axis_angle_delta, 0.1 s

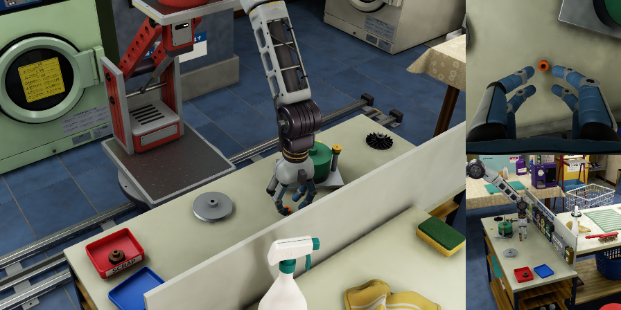R 873 -119 44, 0 0 -100, 26 97 0, 27, tips 18 -21 147, 18 21 146, -18 22 147, -18 -22 146. Base. Camera 1548 -766 911, -65 45 -61, 57 82 0

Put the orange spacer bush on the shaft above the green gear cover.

position: 0.0 0.0 -0.4; gripper: 2.7; index: 0.0 0.0 0.0; middle: 0.0 0.0 0.0; ring: 0.0 -0.1 0.0
